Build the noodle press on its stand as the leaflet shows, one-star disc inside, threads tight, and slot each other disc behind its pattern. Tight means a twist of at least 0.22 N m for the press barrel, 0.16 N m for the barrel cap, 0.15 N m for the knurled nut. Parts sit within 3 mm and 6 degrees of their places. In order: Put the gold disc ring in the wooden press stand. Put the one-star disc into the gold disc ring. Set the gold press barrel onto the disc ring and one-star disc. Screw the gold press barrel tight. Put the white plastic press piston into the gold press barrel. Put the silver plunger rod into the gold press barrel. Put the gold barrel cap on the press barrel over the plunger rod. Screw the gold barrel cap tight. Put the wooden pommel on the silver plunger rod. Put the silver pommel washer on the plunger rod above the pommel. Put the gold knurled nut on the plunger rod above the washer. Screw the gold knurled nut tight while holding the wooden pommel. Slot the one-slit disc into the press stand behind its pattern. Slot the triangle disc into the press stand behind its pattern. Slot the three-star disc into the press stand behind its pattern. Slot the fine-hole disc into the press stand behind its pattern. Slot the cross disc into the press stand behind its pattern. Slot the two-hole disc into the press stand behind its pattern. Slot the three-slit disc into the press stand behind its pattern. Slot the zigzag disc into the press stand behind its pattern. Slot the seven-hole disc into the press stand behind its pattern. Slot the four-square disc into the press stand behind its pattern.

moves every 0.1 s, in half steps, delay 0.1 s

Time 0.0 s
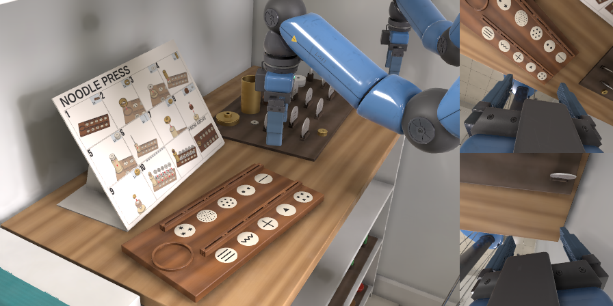C531 R619641609500600500519500598094e630593530 L522620472500600500518500598094e576586417

hold
B503499500
B509497500
B517494501
B524491501
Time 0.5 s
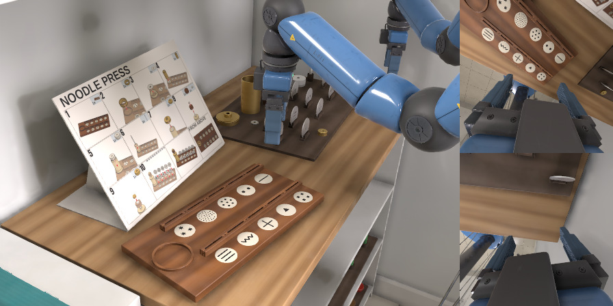C531 R618641609500600500519500598094e628593531 L521620472500600500518500598094e574586418

B528490501
B528490501
B524491502
B518493501
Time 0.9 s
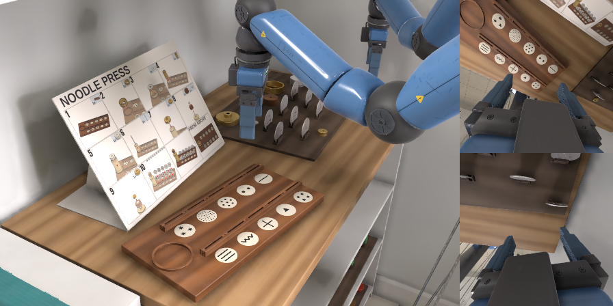C531 R605641617500600500518500598094e618593537 L508621479500600500518500598094e564586424

B510496500
hold
hold
hold
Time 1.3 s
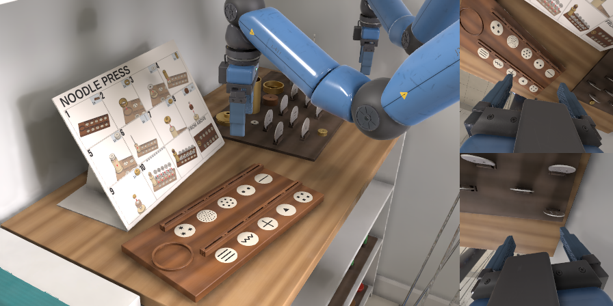C531 R602641619500600500518500598094e613593540 L505620481500600500518500598094e559586427

hold
L496502502
hold
hold
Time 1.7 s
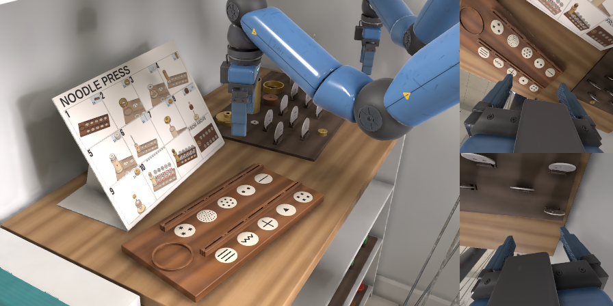C531 R602641619500600500518500598094e613593540 L505620481500600500518500598094e559586427

hold
hold
R473494506502502504500 L488498484503498503500
R440492513503506508496 L469500463506496508495
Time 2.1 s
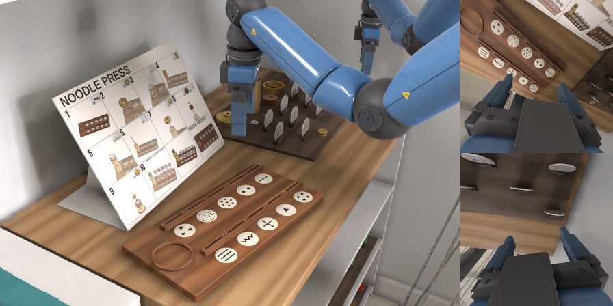C531 R601641619500600500518500598094e613593540 L505620480500600500518500598094e559586427

R410488518505508510500 L444502433510494512500
R392486521505510513493 L424500402514492518489
R385484520505512515500 L413498364514490526500
R385482520505512515497 L409496336513488533494
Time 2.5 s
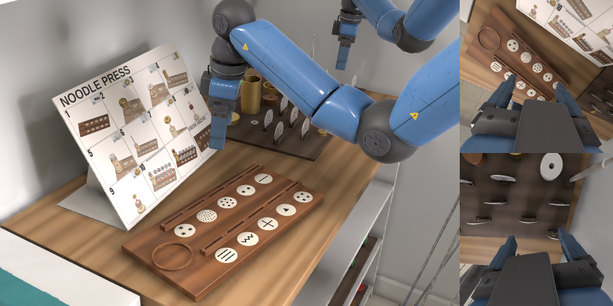C531 R584639623493600503524499597087e607590543 L494620467491599507514494599083e559591417

R386480521505510515500 L417492311511486542500
R386482524505510515500 L429488295507484549494
R385484525505512515500 L449486291501482555500
R386484524505512515495 L468482298496482558495
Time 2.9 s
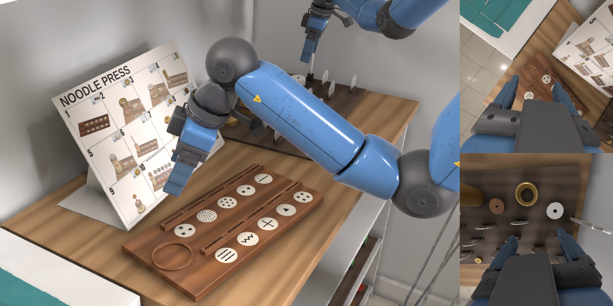C531 R555635628481598508533499594084e598584549 L474618421456589513505488599071e567600396

R396484522505510515500 L490478318489482560500
R415488520504508514500 L505476343486482560500
R445504513 L517472380486484560500
R476516505502502504500 L521468417486488557500
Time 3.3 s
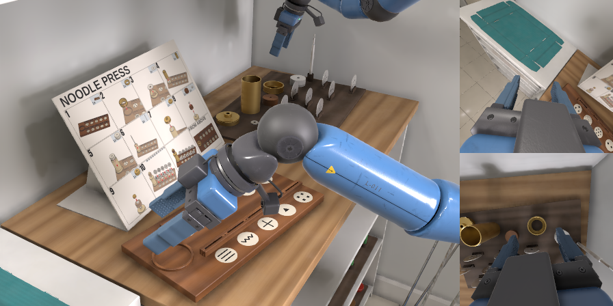C531 R534633632473595512540500592079e588574554 L473614383421562500496496600066e590607385

R494514503 L523468456488492554500
L522468485493496553497
L520470499495498547497
L516474503498500541497
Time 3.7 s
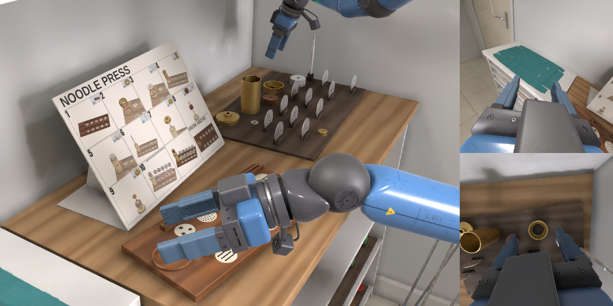C531 R533635633471595512540500592079e586572555 L478607375404526492492500600064e610607386

L514478505499500534500
L511484502497500527500
L509488502497500519500
L504492501499500510500
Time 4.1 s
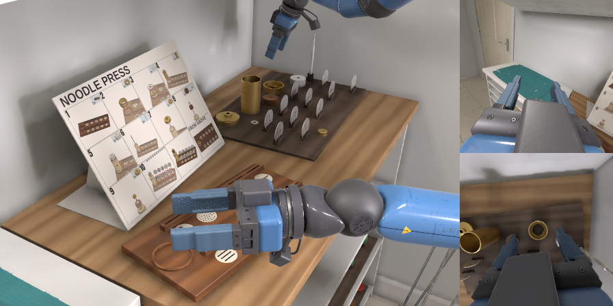C531 R533635633472595513540500592079e587573555 L481602375400503491491500600063e618606387

L501496501500500506500
hold
hold
hold
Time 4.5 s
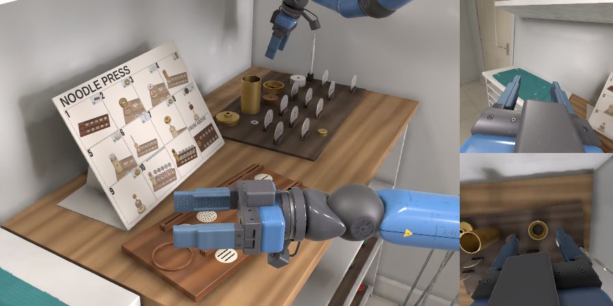C531 R533635633472595513540500592079e587573555 L481601375400500491491500600063e619606387

R500504500 L500504500
R500516500e500516500 L501516499e500516500
R500530500e500536500 L500532500e500534500
R501544499e500544500 L500544500e500544500
R500552500e499540501 L500550500e500542500
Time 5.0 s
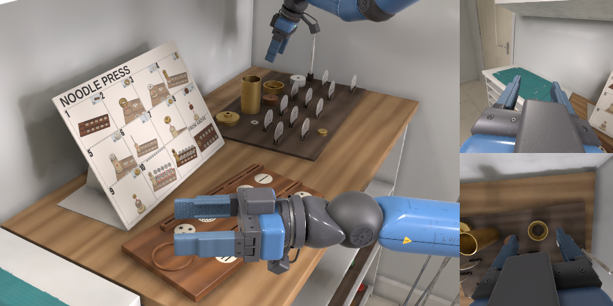C531 R533639633472595513540500592079e587576555 L481605375400500491491500600063e619609387

R500548500e499540501 L500548500e501540501
R500540500e500540500 L500542500e500540500
R500538500e500540500 L500538500e500540500
R501534499e500542500 L501534499e500540500
